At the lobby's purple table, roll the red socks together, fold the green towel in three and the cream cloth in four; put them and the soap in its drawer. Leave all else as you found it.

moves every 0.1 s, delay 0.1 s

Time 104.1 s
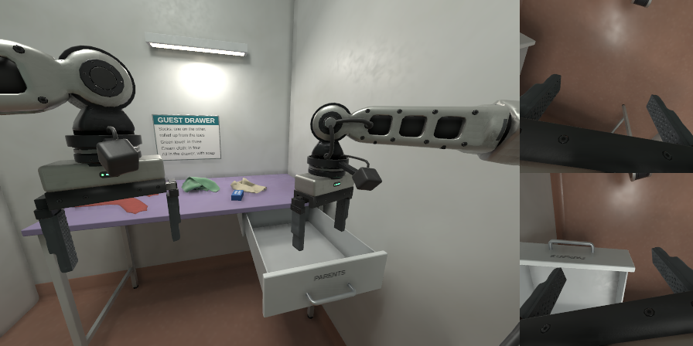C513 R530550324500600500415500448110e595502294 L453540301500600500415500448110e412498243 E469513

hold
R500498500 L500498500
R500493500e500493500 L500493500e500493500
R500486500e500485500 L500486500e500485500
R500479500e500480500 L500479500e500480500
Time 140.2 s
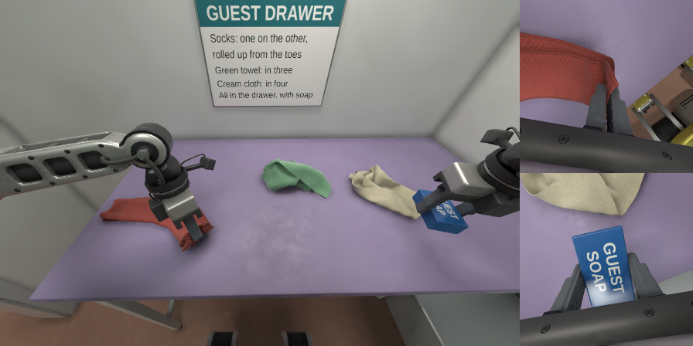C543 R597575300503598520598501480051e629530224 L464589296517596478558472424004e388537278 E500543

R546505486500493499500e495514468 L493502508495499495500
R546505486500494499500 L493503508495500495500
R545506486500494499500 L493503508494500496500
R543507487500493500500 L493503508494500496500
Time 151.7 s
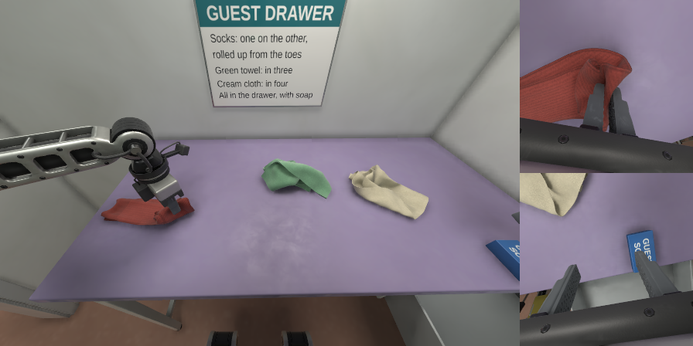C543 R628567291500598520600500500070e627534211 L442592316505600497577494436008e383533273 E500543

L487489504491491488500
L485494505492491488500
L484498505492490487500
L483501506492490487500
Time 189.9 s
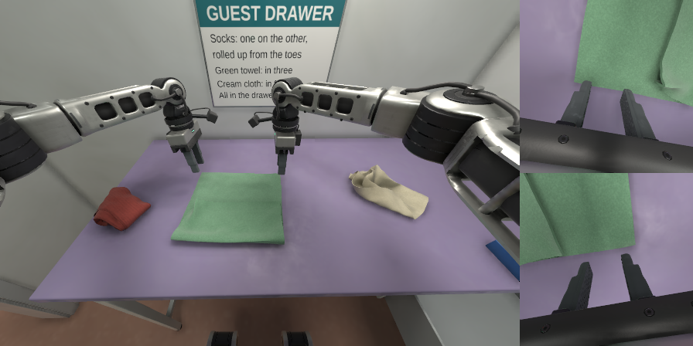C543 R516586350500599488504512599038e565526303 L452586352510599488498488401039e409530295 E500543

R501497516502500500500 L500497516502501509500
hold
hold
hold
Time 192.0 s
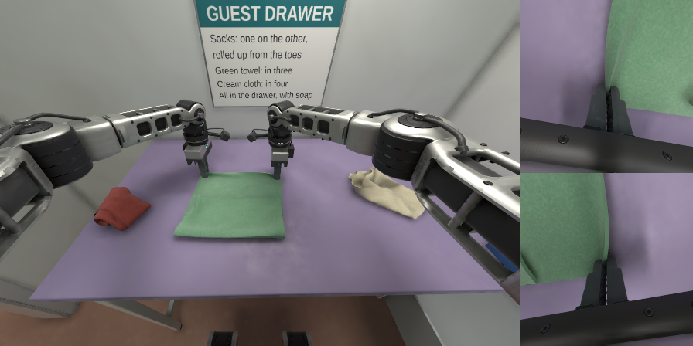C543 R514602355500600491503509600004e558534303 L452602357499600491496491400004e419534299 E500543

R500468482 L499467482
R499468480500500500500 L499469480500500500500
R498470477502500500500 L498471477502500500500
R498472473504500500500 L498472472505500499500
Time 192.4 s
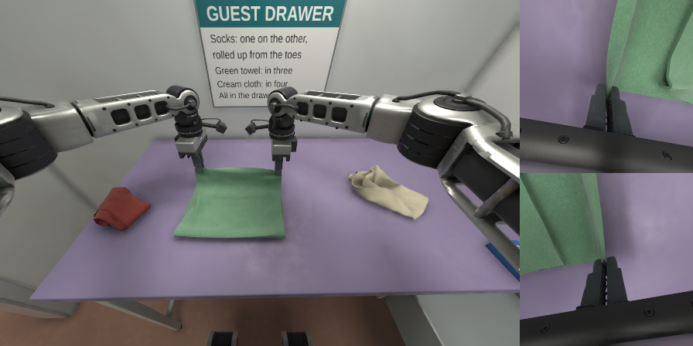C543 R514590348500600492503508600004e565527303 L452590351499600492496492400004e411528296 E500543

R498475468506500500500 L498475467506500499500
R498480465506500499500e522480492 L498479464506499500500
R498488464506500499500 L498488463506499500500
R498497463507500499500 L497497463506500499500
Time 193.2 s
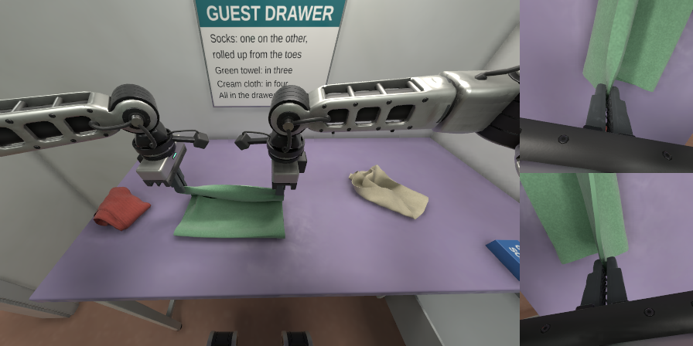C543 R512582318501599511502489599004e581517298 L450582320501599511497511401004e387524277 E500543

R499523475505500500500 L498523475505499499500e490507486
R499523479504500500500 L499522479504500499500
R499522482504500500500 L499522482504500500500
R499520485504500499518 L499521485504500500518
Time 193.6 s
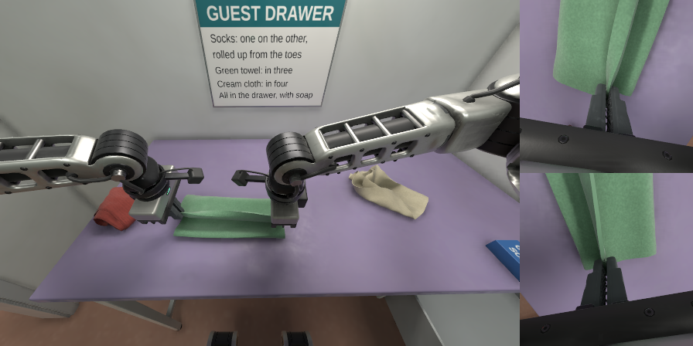C543 R511593305502598519502481598004e579522299 L449593308502598520497520402004e382529270 E500543

R499512492 L499512491
hold
R500500500
R500497499500500500518 L500498499500500500512
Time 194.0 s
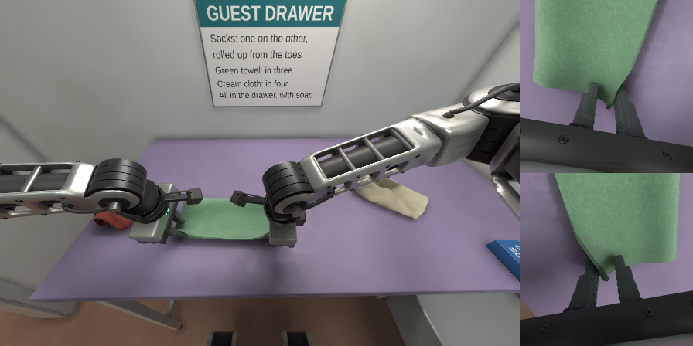C543 R511597302503597522502478597022e578524300 L449597304502597522497523403022e381531269 E500543

R500484494500500501500 L501484494500499500500
R500472492499501502500 L503471492500496499500
R502477505497505504500 L509475505501491496500
R503488522496508506500e518494493 L515487522502486494500
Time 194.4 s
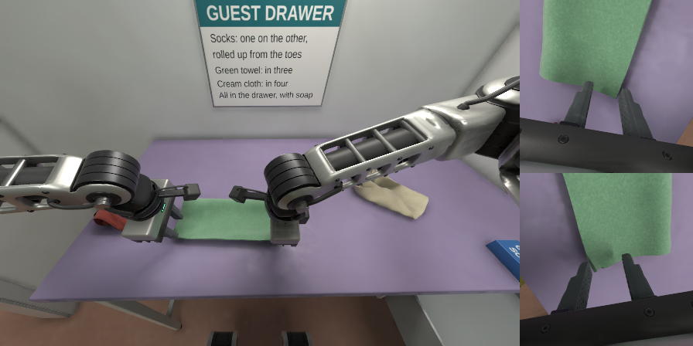C543 R511589301501598521504479598040e581520299 L450589303502597523502523403034e381528269 E500543

R504494531495508507500 L518493531501484493500
R504495532494508507500 L518494531501484493500
R504496531495509508500 L517494531502484493500e515497518
R504496531495509508500 L517494531502483493500
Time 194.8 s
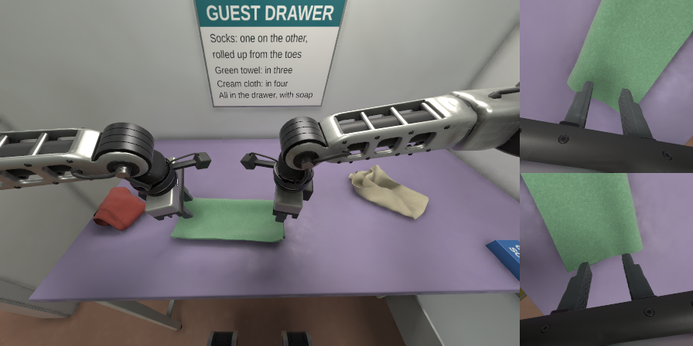C543 R512586314492599514519488597040e588521296 L458585315506596526528523407034e387527278 E500543

R505495531495509507500 L518493531502483493500
R504495531495509507500 L518494531502484493500
R504496531495509508500 L518494531502484493500
R504495532495509508500 L518493531502484493500
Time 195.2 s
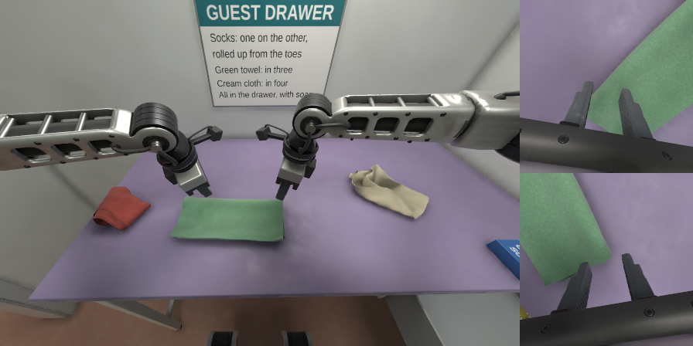C543 R514584328482598507533499594040e590524295 L466582329509595531553521418034e395527286 E500543

R504495531496509507500 L518493531502484493500
R504495531496508507500 L517494531502484493500
R504495531495508507500 L517494531502484493500
R504496531495509507500 L518493531503483493500
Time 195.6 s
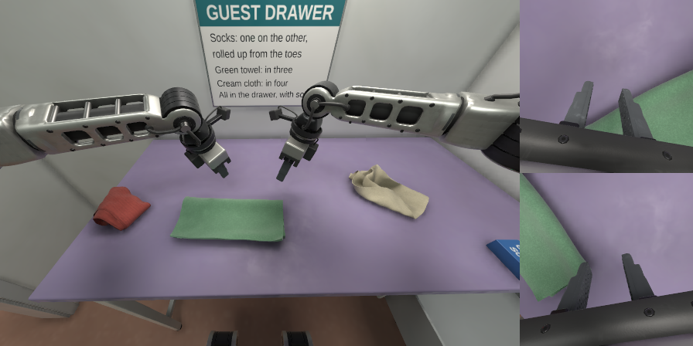C543 R516581342472596503545510589040e588526296 L473580343511593535574516435034e404528292 E500543

R503496531495509508500 L518493531503483493500
R504495531495509508500 L518494531502484493500e525497514
R504495531496509507500 L517494531502484493500
R504495531496509507500 L517493531502484493500
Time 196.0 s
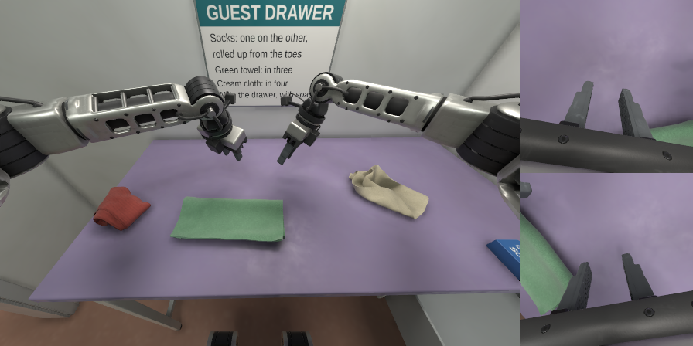C543 R518580354462593500554522581040e584529298 L481577355511591540588510454034e412528297 E500543

R504496531495509507500 L518493531502484493500
R504496530495508507500 L517493529502485494500
R502497518498505504500 L510496517502491497500
R501499506 L503499506501497499500
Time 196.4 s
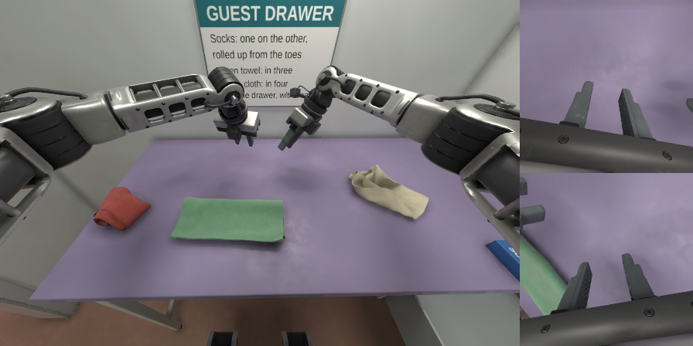C543 R520578368451587498561536571040e572531302 L489575370509589545598501478034e426528302 E500543

hold
hold
hold
hold
B500500497
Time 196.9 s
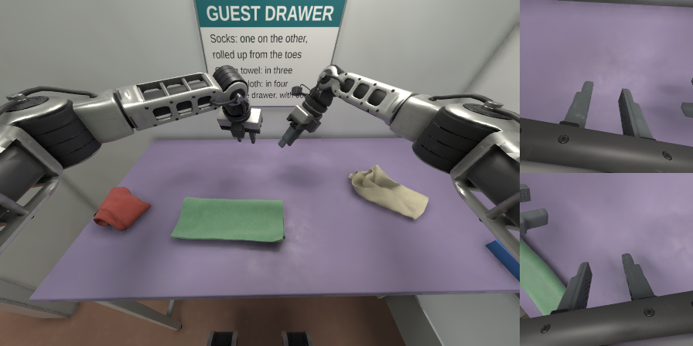C543 R520578369451587499561535571040e572530302 L489574370509589546598500479034e427528302 E500543

B500500487
B500500473
R501500500 B500500460
R502500500 L502499499 B500500449
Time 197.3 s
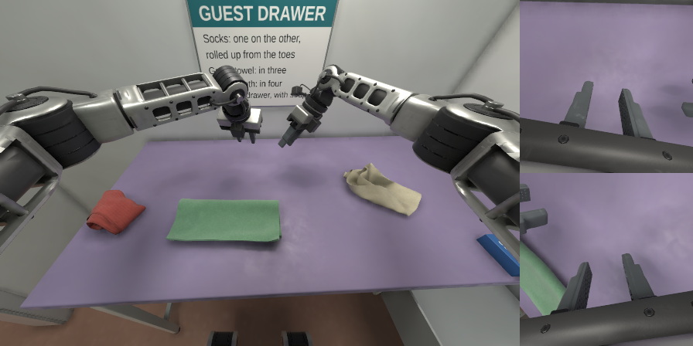C543 R520578369451587499561535571040e574530300 L489575370509589546598500479034e428528303 E500543

B500500440
L501500500 B500500433
B500500429
L501500500 B500500428
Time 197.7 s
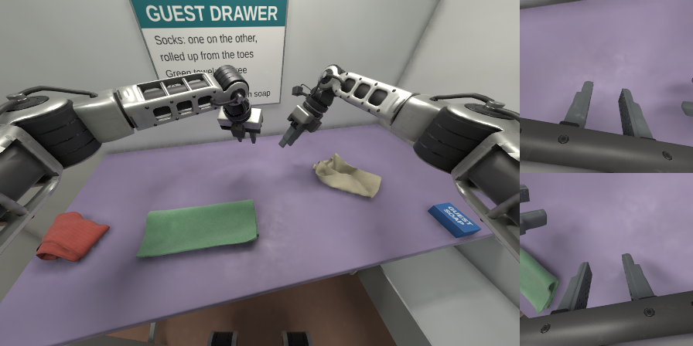C543 R520578369451587499561535571040e575530299 L489574370509589545598500479034e429528304 E500543

B500500429
B500500434
B500500441
L499500500 B500500451
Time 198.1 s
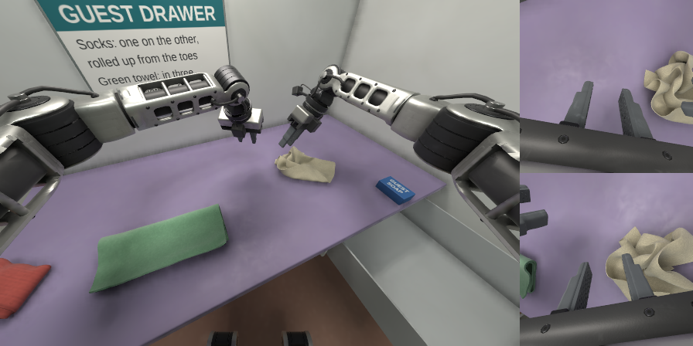C543 R520578369451587499561535571040e574531300 L490574370509589545598501479034e429528303 E500543

B500500462
L498500500 B500500475
R499500500 B500500489
R498500500 L498500500
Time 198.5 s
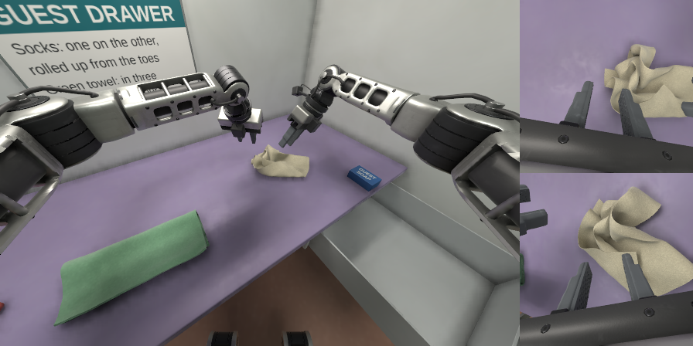C543 R520578369451587499561535571040e572531302 L489574370509589546598501479034e427528302 E500543

hold
hold
hold
R502507501500498500490 L503515511494495499487
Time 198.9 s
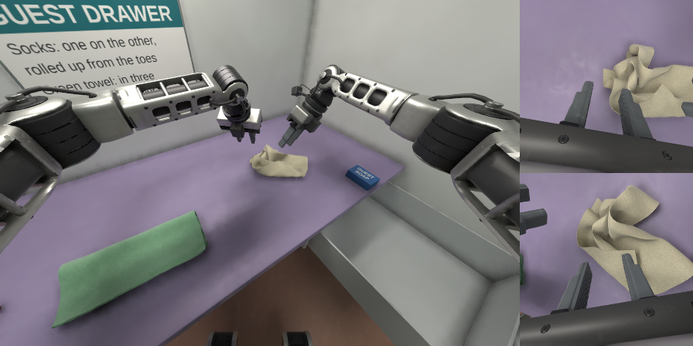C543 R520578369451587499561535571040e572530302 L489574370509589546598501479034e426528302 E500543

R504513501500496500500 L505529521489490499500
R505518502500496501500 L507533521489489499500
R504518501500497501500 L506530517492491499500
R502521500500498500500 L503531512494494499500
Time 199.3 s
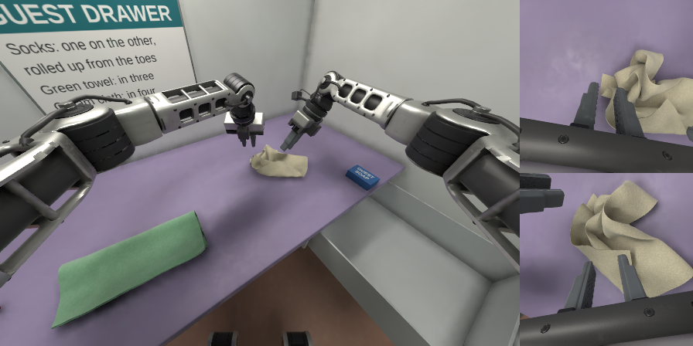C543 R521584369451587497557535574030e569534302 L491586378505594534600497493021e445533303 E500543

R501529500 L501535506497497499500
R500532501 L500534502
R500525500 L500526500
R500515500 L501515500
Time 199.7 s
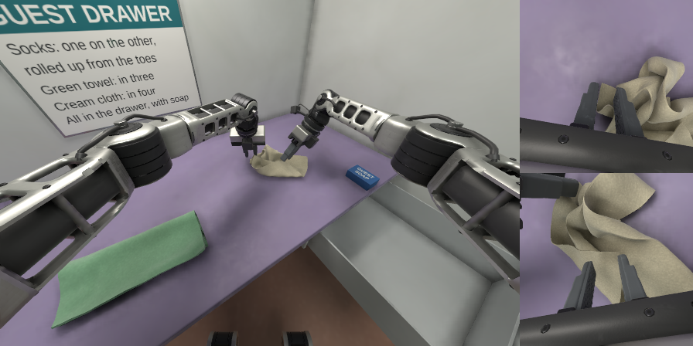C543 R522596369451587496556535575030e565540302 L492600380505595530600496497021e452540302 E500543

R501507500 L500506500
hold
hold
R500500501500500500470 L500502500500500501479
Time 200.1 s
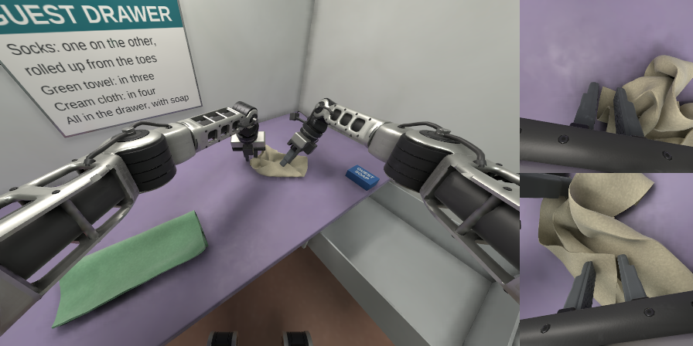C543 R522599369451587496556535575030e565541302 L492602380505595530600496497021e452540302 E500543

hold
hold
R500500500
hold
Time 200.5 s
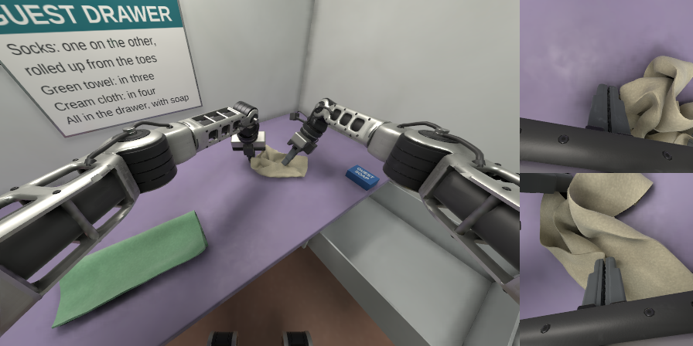C543 R522599370451587496556535575002e565541302 L492602381505595531600496497001e453540302 E500543

hold
R501487501504496500500 L497489496500492497500
R501475501508492500500 L494476493501485494500
R502469500510491499500 L492468493503483493500
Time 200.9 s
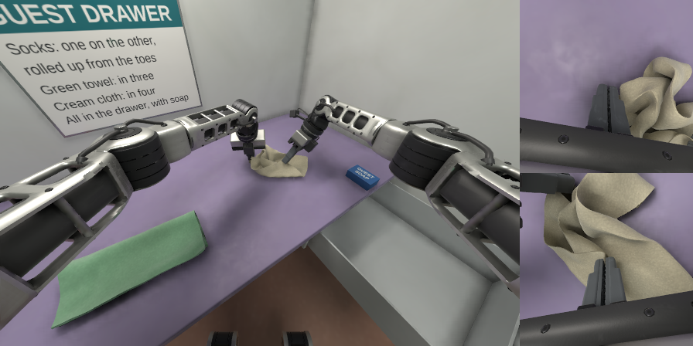C543 R522593370451587499552530580002e569538301 L490597379505595532599492508001e446538303 E500543

R501470500510491500500 L492468493503483494500
R502471501509492500500 L492468493502483494500
R502471501509492500500 L492469492502483493500
R502471501510491500500 L491470491502482493500
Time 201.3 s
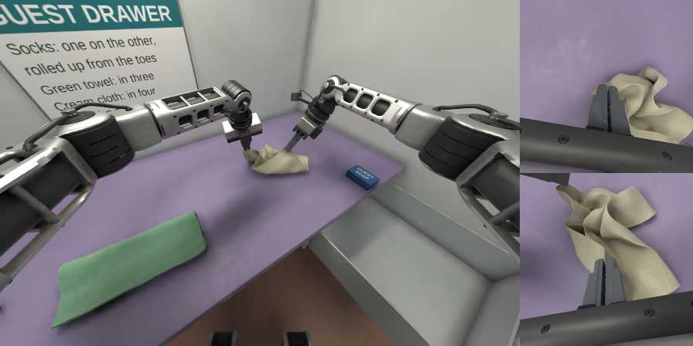C543 R523582370452587505543519588002e575534300 L487585376505593537594483530001e436534303 E500543

R501471501510491500500 L490470491502483494500
R501472501509491500500 L491471491502483494500
R502472501509491500500 L490470491503483493500
R502472501510491500500 L490471490503483494500
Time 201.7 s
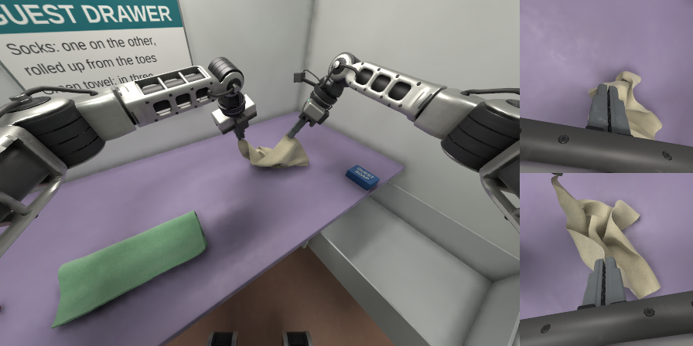C543 R523569370451586511530505595002e580528299 L483571372504591542581472552001e428528302 E500543

R502471502510491500500 L490471490502483494500
R502472501509491500500 L490471491502483493500
R502474501509492500500 L490472491502483493500
R502475501510492500500 L490474490502483494500
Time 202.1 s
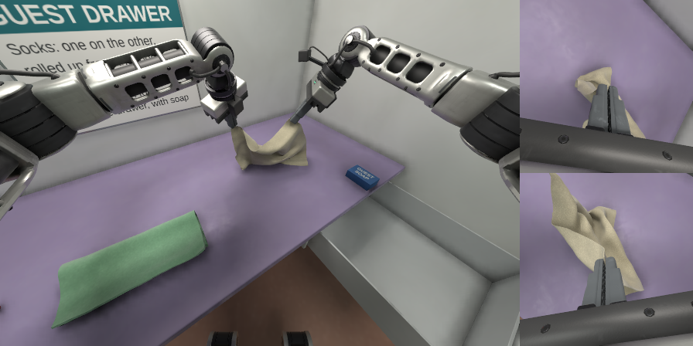C543 R525555371449584518515489598002e584523298 L478557367501588547558461571001e420522300 E500543

R502476501510491500500 L490475490502483494500
R502478501510491499500 L490476491502483494500
R502479502510491499500 L490478491502483494500
R503481502510492500500 L490480491503483494500
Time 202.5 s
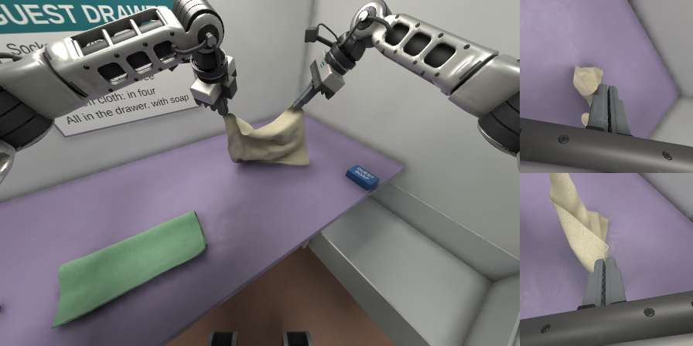C543 R525545371447581523502473596002e586519296 L474546363497586550534454582001e417518298 E500543

R503483501510492500500 L490482491503483494500
R502483501510491500500 L491483491502483494500
R501484501509491500500 L490483491502483493500
R502485501509492500500 L490484490503483493500
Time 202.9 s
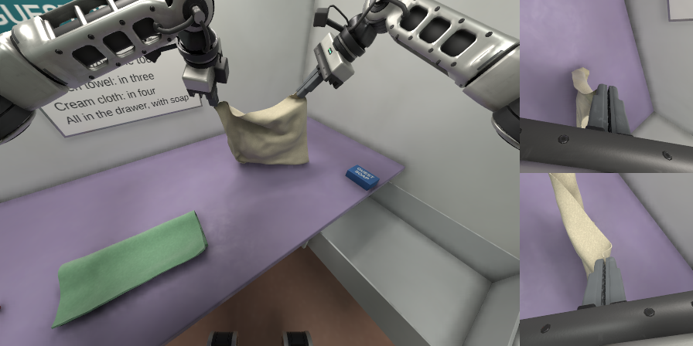C543 R526537372443578528489460591002e588518295 L469538359492585552506448585001e414515297 E500543

R502484501510491500500 L490484490503483494500
R502484501510491500500 L490483491502483494500
R502486501509492500500 L491485492502484494500
R501491501506495500500 L494492495501490497500
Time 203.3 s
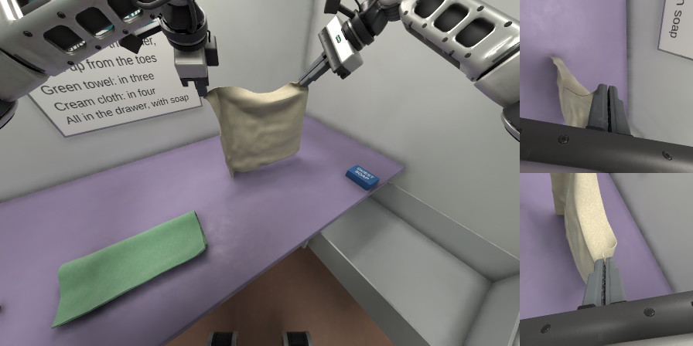C543 R527531372440574531479448583002e589517295 L465532355487584553482445582001e413513296 E500543

L498497498
hold
L500500500500500500500
hold
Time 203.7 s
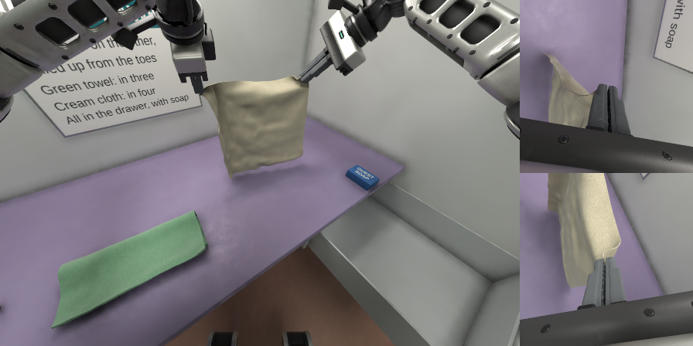C543 R527529372439573532477445580002e589517294 L464530354485584553477445580001e413512295 E500543

hold
hold
hold
hold
